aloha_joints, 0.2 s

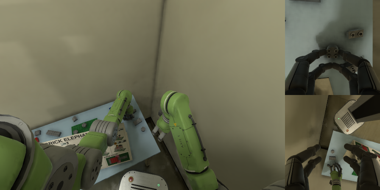R joints -29 -49 89 76 113 156 1, 345 -54 312, 0 0 -100, -77 63 0, 60, tips 18 -38 146, 18 37 147, -18 37 147, -18 -38 147. L joints 0 14 26 32 28 -91 130, 512 196 26, -9 -2 -100, 25 -97 0, 25, tips 19 20 146, 18 -21 146, -18 -5 140, -18 5 140. Torso joints 834. Base. Camera 105 13 931, 57 10 -82, 17 -99 0
[0.008, 0.241, 0.448, 0.553, 0.488, -1.580, 2.275, 0.20, 0.019, 0.020, 0.146, 0.018, -0.021, 0.146, -0.018, -0.005, 0.140, -0.018, 0.005, 0.140, -0.500, -0.850, 1.545, 1.327, 1.965, 2.730, 0.009, 0.47, 0.018, -0.038, 0.146, 0.018, 0.037, 0.147, -0.018, 0.037, 0.147, -0.018, -0.038, 0.147, 0.834, 0.000, 0.000, 0.000]

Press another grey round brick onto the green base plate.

[0.026, 0.159, 0.523, 0.642, 0.533, -1.690, 2.314, 0.08, 0.019, -0.008, 0.133, 0.018, 0.017, 0.127, -0.018, 0.016, 0.129, -0.018, -0.016, 0.128, -0.501, -0.853, 1.549, 1.328, 1.964, 2.732, 0.009, 0.47, 0.018, -0.039, 0.147, 0.018, 0.038, 0.147, -0.018, 0.038, 0.147, -0.018, -0.038, 0.147, 0.834, 0.000, 0.000, 0.000]
